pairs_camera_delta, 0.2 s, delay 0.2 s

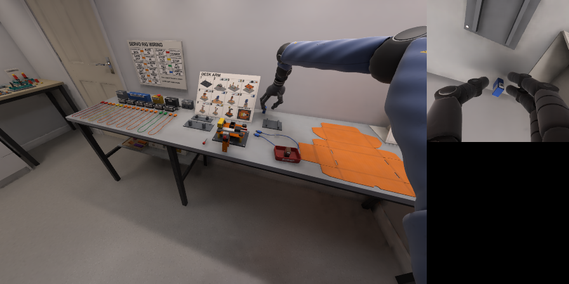R 388 -246 993, 1 57 82, -100 -1 2, 36, tips 0 -30 176, 15 29 178, -15 28 178. Base. Head 3 38. Camera 1283, 0 -78 -62

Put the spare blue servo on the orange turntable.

position x=-4 y=-3 z=+11 rotation rx=+0.2 ry=+4.2 rz=+2.9 grip=-1 thumb thumb_x=+0 thumb_y=+0 thumb_z=+0 index index_x=+0 index_y=-1 index_z=+0 middle middle_x=+0 middle_y=+0 middle_z=+0 | base forward=+0 left=+0 turn_left=+0.0
